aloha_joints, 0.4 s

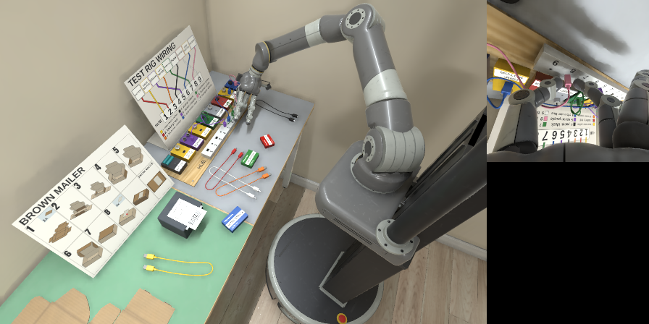R joints 50 68 44 81 -32 47 -164, 712 -131 859, 23 40 -89, -75 65 10, 18, tips 0 -22 176, 30 121 160, 0 20 178, -30 121 160. Torso joints 814. Base. Camera 64 595 1777, 37 -44 -82, -76 -65 0
[0.864, 1.178, 0.765, 1.415, -0.555, 0.820, -2.863, 0.12, 0.000, -0.022, 0.176, 0.030, 0.121, 0.160, 0.000, 0.020, 0.178, -0.030, 0.121, 0.160, 0.814, 0.000, 0.000, 0.000]

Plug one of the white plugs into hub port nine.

[0.785, 0.984, 0.699, 1.482, -0.594, 0.899, -2.727, 0.12, 0.000, -0.021, 0.176, 0.030, 0.124, 0.157, 0.000, 0.020, 0.179, -0.030, 0.125, 0.156, 0.814, 0.000, 0.000, 0.000]
